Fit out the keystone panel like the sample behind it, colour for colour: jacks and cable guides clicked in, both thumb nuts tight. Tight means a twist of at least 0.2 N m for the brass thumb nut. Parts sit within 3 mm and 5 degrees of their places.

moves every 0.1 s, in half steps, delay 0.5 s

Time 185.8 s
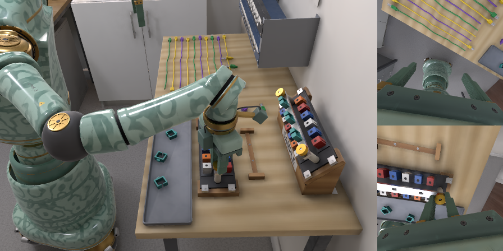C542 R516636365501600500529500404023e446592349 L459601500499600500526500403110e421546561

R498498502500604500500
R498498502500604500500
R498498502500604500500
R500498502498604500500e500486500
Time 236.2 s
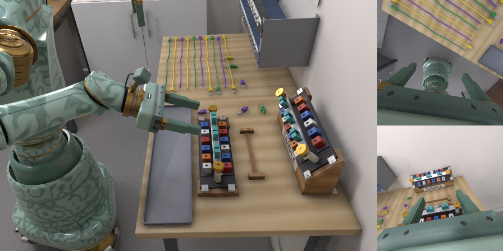C542 R504606377594533499499500400075e400574330 L459601500499600500526500403110e420546561

hold
hold
R500498500
hold
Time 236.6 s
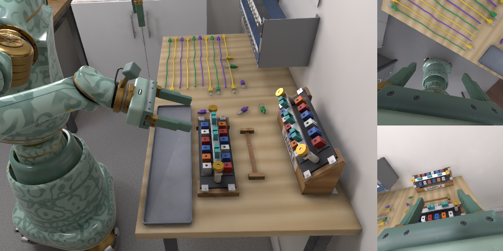C542 R501604377594533499499500400080e396572330 L459601500499600500526500403110e420546561

hold
hold
hold
hold
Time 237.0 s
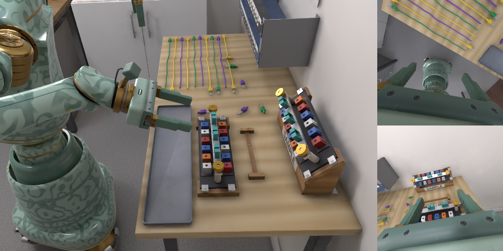C542 R501604377594533499499500400080e397572330 L459601500499600500526500403110e420546561

hold
hold
hold
hold
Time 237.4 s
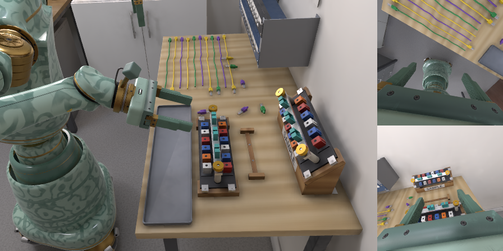C542 R501604377594533499499500400080e397572330 L459601500499600500526500403110e420546561

done
